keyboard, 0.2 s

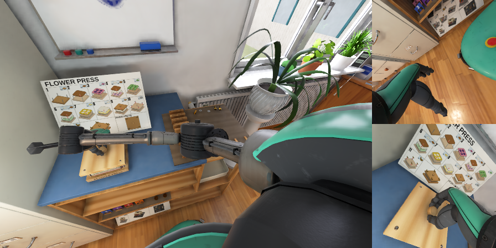R -332 478 310, -1 100 1, -29 -1 96, 19, tips 15 29 124, 24 62 125, 6 64 125, -10 43 56, -22 41 51. L -328 913 -265, 2 92 -39, 52 -34 -78, 96, tips 15 12 123, 21 -106 124, 4 -106 125, -13 -107 122, -28 -104 102. Base. Head -33 43. Camera 1369, 2 71 70, 100 -3 0

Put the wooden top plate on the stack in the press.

R> f4 x15
